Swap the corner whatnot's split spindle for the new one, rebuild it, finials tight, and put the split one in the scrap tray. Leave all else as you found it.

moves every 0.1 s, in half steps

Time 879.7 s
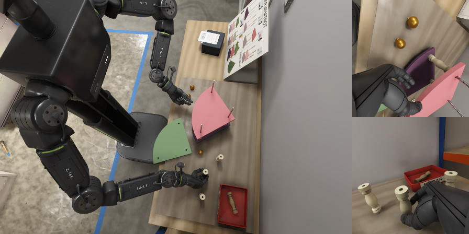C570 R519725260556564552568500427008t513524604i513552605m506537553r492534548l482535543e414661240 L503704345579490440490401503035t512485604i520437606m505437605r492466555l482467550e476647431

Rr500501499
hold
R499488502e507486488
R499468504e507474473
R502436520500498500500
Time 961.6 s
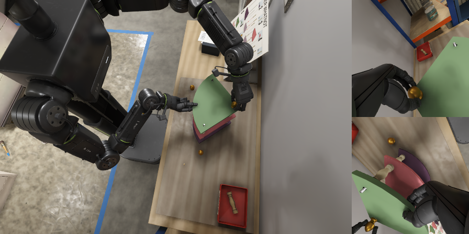C570 R509678327600497508502600508007t513531603i519550605m505551605r491536547l482535543e415680276 L548670324500600502469499595022t514479605i521444606m505444605r492466549l482466544e498608404

L492500500496382501500t500502500i500498500m500497500e500440485
L492498500498374501500t500505500i499493499m500494500r500500501e501466466
L496498499498366499500t500506500i499490499m500493500r500500503l501501502e503486443
L499496498499360496500t499505500i499492499m500493500
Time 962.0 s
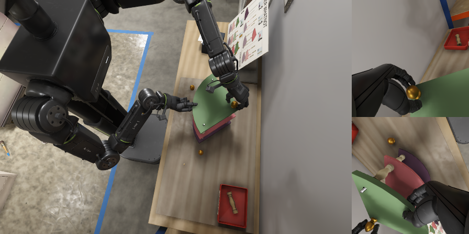C570 R509678327600497508502600508007t513531603i519550605m505551605r491536547l482535543e415680276 L547671325498600501413498549033t514483605i520438605m505438605r492466551l482467545e498600401

L501494498499358496500t499499500i500501500m500501500r500500503l501501502
L499496498499358498500r500500503l500500501e492512390
L498496499499376498500t500494500r500500503l500500503e486504392
Rt504516493 L494498500502416499500t500494500i500505500m500504500
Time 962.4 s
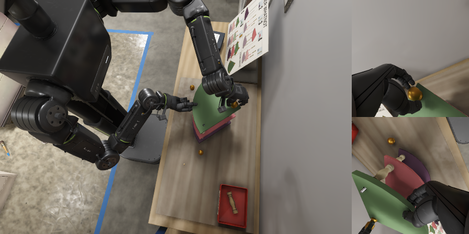C570 R509678327600497508502600508007t513531603i519550605m505551605r491536547l482535543e415680276 L548671324499600499401499483032t513483605i520438605m505438605r492466554l483467547e498601386

L494496500502456499500i500505500m500504500
Lt500496500i500505500m500504500l500500501
L497498503t500501500i500505500m500504500
Li500505500m500504500
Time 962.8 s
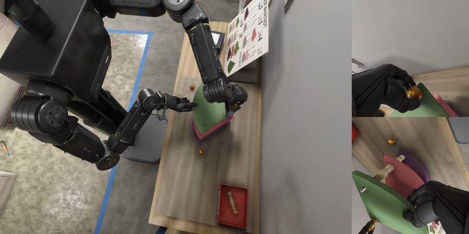C570 R509678327600497508502600508007t513531603i519550605m505551605r491536547l482535543e415680276 L548670324500600499410500457023t513478605i520443605m505443605r492466555l482467550e497601380

Li499500500m500504501
Li500499500m500504500
L496500501500504500500t500495499i499503499m500501499
L498500501500540500500t500492498i500505499m500502498r500500498l500500498
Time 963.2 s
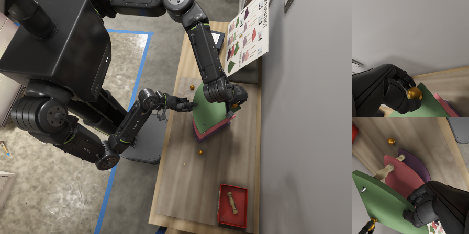C570 R509678327600497508502600508007t513531603i519550605m505551605r491536547l482535543e415680276 L548670324500600500409500458022t513479604i520444605m505445605r492466555l482467550e497601380

L500500500500582500500t500493499i500504499m500501499e508482566
L501498502500618500500t500493499i500504499m500502499r500500497
L501498504499634498500t500492498m500503499l501500498e507482598
L499498502499638498500t500491498i499504499r500500498
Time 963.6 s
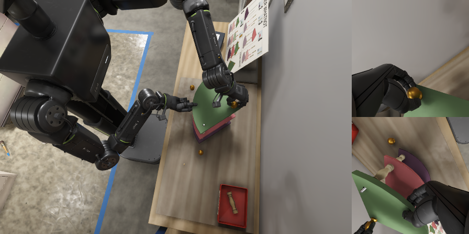C570 R509678327600497508502600508007t513531603i519550605m505551605r491536547l482535543e415680276 L548671324499600500400499508021t513479605i520446605m505445605r492466553l482467548e498598391

L499498502498638499500t500489497i499505499m500504499r499500498l501499498
L500498500498632499500t500488497r499500498l500500498
L500498500498624499500r500500498
L502496499497620497500i499506498m500505498r500500498l500500498
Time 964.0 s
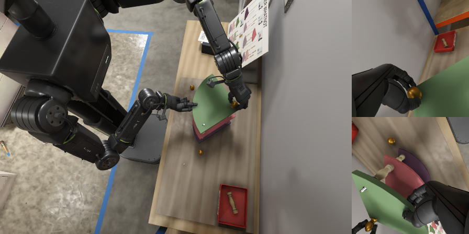C570 R509678327600497508502600508007t513531603i519550605m505551605r491536547l482535543e415680276 L548671324499600501431498573020t514478604i520445605m505445605r492466550l482467545e498601402

L502496499498626499500t499489497r500499498e498604494
L500498500496618499500
L498498501494584500500
L497498503494530500500t499493498i499504499m500502499
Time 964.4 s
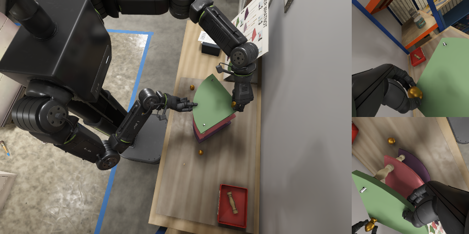C570 R509678327600497508502600508007t513531603i519550605m505551605r491536547l482535543e416680276 L549671324500600500490500599020t515478604i520445605m505446604r492466549l482467544e498614401

Rt502516493 L497498503498464501500t500499500i500501500m500501500
L495498504500414500500t500501500i500499500m500499500r500501500
L495496504500388500500t500502500i500499500m500499500e503422524
L490498503498382501500t500502500i500498500m500498500e502428506
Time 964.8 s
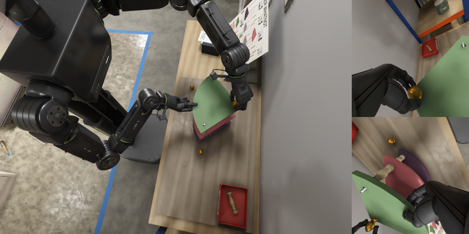C570 R509678327600497508502600508007t513531603i519550605m505551605r491536547l482535543e415680276 L549671324500600502457499590023t514479604i520443605m505444605r492466549l482467544e498609405

L492498500496376501500t500503500i500498500m500497500e501450483
L494498500496368499500t500507500i500492500m500492500r500500502l500500501
L498496499497362497500t499506500i499492500m500491500r500500503l500500503
L499494498499358496500t499501500i499498500m500497500l500501503e501498415
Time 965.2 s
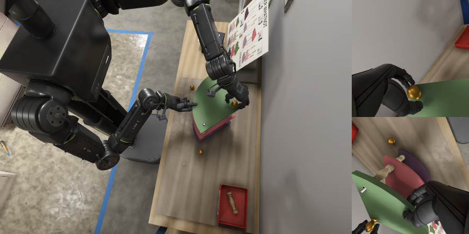C570 R509678327600497508502600508007t513531603i519550605m505551605r491536547l482535543e415680276 L548671325499600500406499533037t514485604i520435605m505435605r492467551l482467546e498603401

L499494498499358496500t499498500i500502500m500502500r500499504l500500504
L498496499501360498500t499497500i500502500m500501500r500500504l500500504e488492377
L496498499501392498500t499494500i500505500m500505500e486488392
L496498499502434499500i500505500
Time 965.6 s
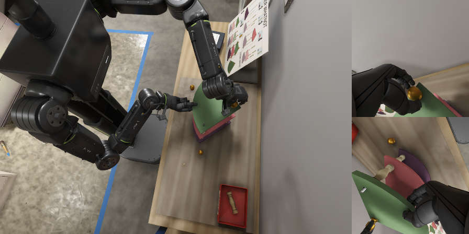C570 R509678327600497508502600508007t513531603i519550605m505551605r491536547l482535543e415680276 L548671324500600499406500465029t513481604i520439606m505439605r492467555l482467550e497602385

Li500506500m500505500
L497498503500490500500t500496500i500506500m500505500e497496482
L497498503500496500500t500496500i500506500m500504500
Lt500501500i500501500m500505500
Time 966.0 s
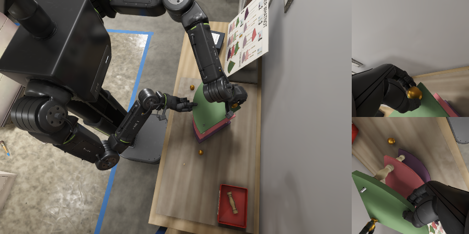C570 R509678327600497508502600508007t513531603i519550605m505551605r491536547l482535543e415680276 L548671324500600499410500457022t512478605i520445606m505444605r492467555l482467550e497600380

Lm500502500
Lt501495499i499504499
L496498501500516500500t501489497i499507498m500503498r500500498l500500498
L498498501500556500500t501491498l501500498
L501498502500598500500t501491498m500504498r500500497e510480578
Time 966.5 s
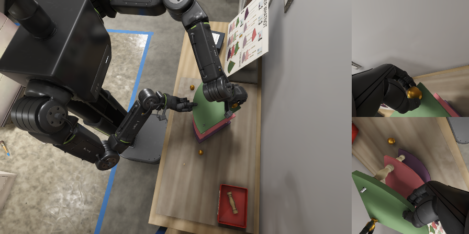C570 R509678327600497508502600508007t513531603i519550605m505551605r491536547l482535543e415680276 L548671324500600500406500465020t513478604i520445606m505445605r492467554l482467549e497600382

L501498502500626500500l501500498
L499498502500636500500r500500498
L499498502500638500500t500489497r500500498l500500498e503502584
L498498501498636499500t500487497i499507498m500504499r500500498l500500498
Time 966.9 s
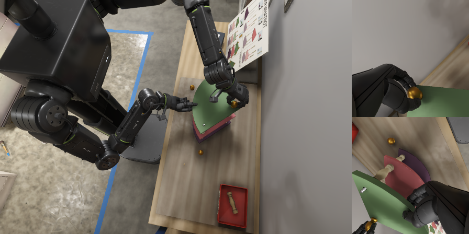C570 R509678327600497508502600508007t513531603i519550605m505551605r491536547l482535543e415680276 L548671324499600501406499534020t513478604i520445605m505445605r492467552l483467547e498598397

L500498500498628499500r500500498
Rt503515494 L500496500495620497500r500500498l500500498
L502496499497622497500r500499498e499596517
L500498500496628499500
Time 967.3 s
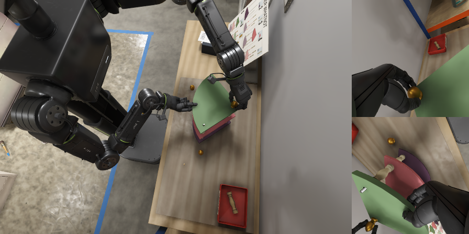C570 R509678327600497508502600508007t513531603i519550605m505551605r491536547l482535543e415680276 L548671324500600502449499586020t513478604i520445605m505445605r492467549l482467545e498605404

L498498501496606499500
L497498503494568502500t498489497i499507498l500499499
L497498503496502501500t499495499i500503499m500501499
L495498504500440500500t500501500i500499500m500499500l500500501
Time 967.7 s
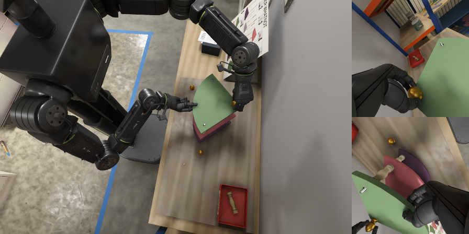C570 R509678327600497508502600508007t513531603i519550605m505551605r491536547l482535543e415679276 L549671324500600500490500600020t514478605i520445605m506445605r492466548l482466544e498615401

L495496504500400500500l500501501
L492496502498384501500t501502500i499499500m500498500
L492496500496380501500t501503500i499499500m500498500
L492498500496374501500t500504500i500497500m500496500e502460477
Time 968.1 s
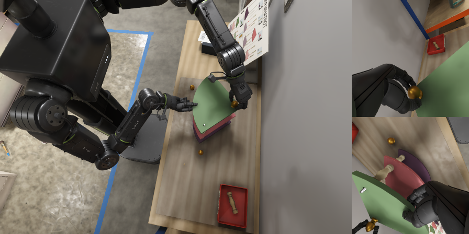C570 R509678327600497508502600508007t513531603i519550605m505551605r491536547l482535543e415679276 L548671325500600501438499578025t514480605i520442606m506443605r492466548l482467545e498604405

L496498499498366499500t499507500i500491499m500491500r500501502l500500501e503484451
L499496498497360497500m500491500r500501505
L499494498499356496500t499500500i500499500m500499500l500499503e499502409
L499494498499356498500l500500503e494500390
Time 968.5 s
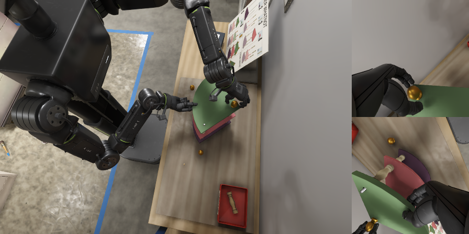C570 R509678327600497508502600508007t513531603i519550605m505551604r491536547l482535543e415680276 L548671325499600500403499526039t513486605i520435605m506434605r492467551l482467545e498603396

L498496499501370498500t499494500r499499503l501500504e487490379
L496498499501408498500t500494500i500505500m500505500e486484404
Lt500495500i500506500m500505500
Lt500496500i500506500m500505500r500500501l500500501
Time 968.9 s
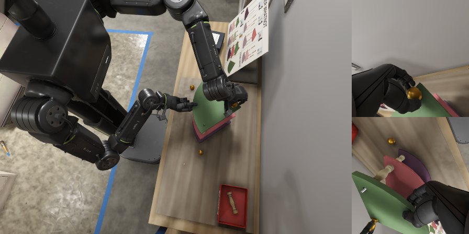C570 R509678327600497508502600508007t513531603i519550605m505551604r491536547l482535543e415680276 L548671325500600499407500462028t513480605i520440606m506440605r491466555l482467549e497600381

Lt500501500i500506500m500505500
Lt500501500i500506500m500505500
Li500501500m500505500
Lt500495499i499503499m500501499
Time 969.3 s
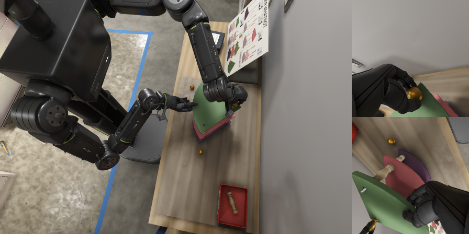C570 R509678327600497508502600508007t513531603i519550605m505551604r491536547l482535543e415680276 L548670325501600500409500458022t513480605i521445606m506446606r492466556l482467550e497600380

Lt500490498i499504499m500502499r500500498l500500499
L496498501500530500500t501488497i499505498m499502498l501500498
L499498502500572500500t501491498r500500497e509486556
L501498502500612500500t501491498i499506498m500504498l501500498e512496594
